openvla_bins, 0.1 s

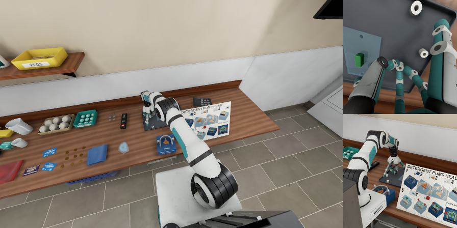R -203 18 1092, 0 65 76, -92 -30 26, 14, tips 0 -14 146, 103 -34 138, 9 12 146, -9 12 146, -103 -33 138. Base. Camera 881, 0 -65 -76

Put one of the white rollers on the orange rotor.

130 120 112 128 122 121 0 128 128 128 128 128 128 128 128 128 128 128 128 128 128 128 128 128 128
